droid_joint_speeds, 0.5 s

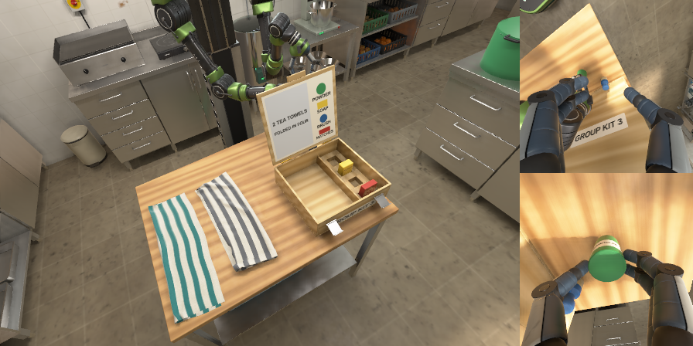R joints -34 24 79 -27 -74 -136, 594 61 77, 0 0 -100, -99 17 0, 45, tips 0 -31 146, 12 31 147, -12 30 147. L joints -13 11 143 -43 -110 -139, 479 212 315, 32 0 -95, 56 81 19, 50, tips 0 34 146, 12 -33 147, -12 -33 146. Torso joints 692. Base. Camera 1405 -434 952, -60 23 -76, 46 88 -11

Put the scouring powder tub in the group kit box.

[-0.01, -0.01, 0.13, 0.01, -0.11, -0.05, 0.78, 0.000, 0.018, -0.006, 0.000, -0.016, -0.004, 0.000, -0.014, -0.004, 0.00, 0.00, 0.00, 0.00, 0.00, 0.00, 0.60, 0.000, 0.000, 0.000, 0.000, 0.000, 0.000, 0.000, 0.000, 0.000, 0.000, 0.000, 0.000, 0.000]
